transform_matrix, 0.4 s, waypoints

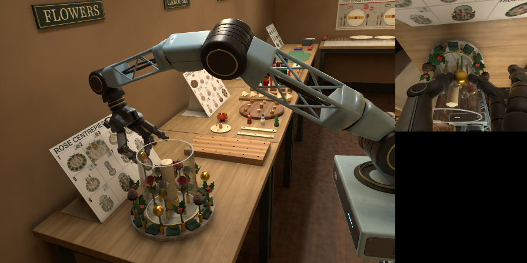R 816 -61 191, -35 11 -93, -30 -95 0, 29, tips 0 -27 176, 30 108 169, 0 25 177, -30 115 165. Camera 377 817 692, 23 -88 -41, -97 -22 -7
matrix: 0.886 -0.302 -0.351 0.816 -0.281 -0.953 0.111 -0.061 -0.368 0.000 -0.930 0.191; gripper: 0.029; thumb: 0.000 -0.027 0.176; index: 0.030 0.108 0.169; middle: 0.000 0.025 0.177; ring: -0.030 0.115 0.165

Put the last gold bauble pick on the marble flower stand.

matrix: 0.888 -0.302 -0.345 0.818 -0.279 -0.953 0.117 -0.061 -0.365 -0.008 -0.931 0.167; gripper: 0.015; thumb: 0.000 -0.024 0.175; middle: 0.000 0.020 0.176; ring: -0.030 0.116 0.165
